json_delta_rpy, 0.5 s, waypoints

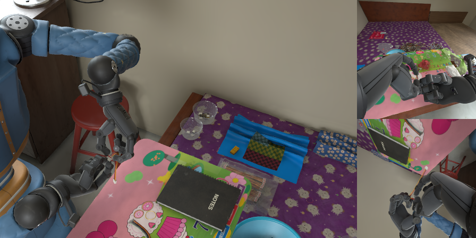R 558 37 466, 22 89 39, -6 41 -91, 0, tips 17 38 107, 25 55 109, 6 45 63, -14 43 56. L 566 41 468, -10 -60 -80, -98 -8 19, 3, tips 17 -32 107, 25 -60 109, 6 -44 75, -13 -40 67. Camera 963 -453 1254, -28 64 -72, 90 43 4

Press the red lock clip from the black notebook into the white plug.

{"right": {"position": {"x": -0.2, "y": 0.2, "z": 0.0}, "thumb": {"thumb_x": 1.0, "thumb_y": 8.0, "thumb_z": -4.0}, "index": {"index_x": -1.0, "index_y": -7.0, "index_z": -4.0}, "middle": {"middle_x": 0.0, "middle_y": 0.1, "middle_z": 0.0}, "ring": {"ring_x": 0.2, "ring_y": 0.1, "ring_z": 0.0}}, "left": {"position": {"x": -2.6, "y": 1.2, "z": -0.5}, "thumb": {"thumb_x": 0.0, "thumb_y": -1.0, "thumb_z": 1.0}, "index": {"index_x": 0.1, "index_y": 0.6, "index_z": -0.4}, "middle": {"middle_x": 0.0, "middle_y": 0.0, "middle_z": 0.1}, "ring": {"ring_x": 0.0, "ring_y": 0.0, "ring_z": 0.1}}}
